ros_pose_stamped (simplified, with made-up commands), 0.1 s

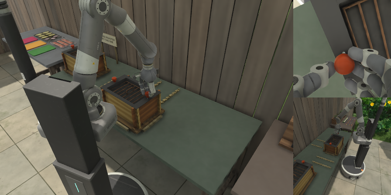R 438 -148 254, 0 0 -100, 69 73 0, 25, tips 0 -22 176, 30 18 177, 0 26 179, -30 16 176. Base. Camera -545 -602 1016, 72 35 -59, 41 -91 -4
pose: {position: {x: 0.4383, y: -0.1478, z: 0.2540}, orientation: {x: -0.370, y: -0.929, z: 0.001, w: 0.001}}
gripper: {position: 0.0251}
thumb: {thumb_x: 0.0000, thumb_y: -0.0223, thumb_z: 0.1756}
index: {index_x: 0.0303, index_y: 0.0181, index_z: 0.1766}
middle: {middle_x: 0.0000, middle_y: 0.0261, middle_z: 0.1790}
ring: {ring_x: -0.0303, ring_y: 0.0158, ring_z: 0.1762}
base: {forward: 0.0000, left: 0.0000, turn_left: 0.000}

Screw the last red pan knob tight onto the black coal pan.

pose: {position: {x: 0.4358, y: -0.1449, z: 0.2508}, orientation: {x: -0.370, y: -0.929, z: 0.000, w: 0.001}}
gripper: {position: 0.0099}
thumb: {thumb_x: 0.0000, thumb_y: -0.0126, thumb_z: 0.1725}
index: {index_x: 0.0303, index_y: 0.0168, index_z: 0.1763}
middle: {middle_x: 0.0000, middle_y: 0.0112, middle_z: 0.1740}
ring: {ring_x: -0.0303, ring_y: 0.0154, ring_z: 0.1762}
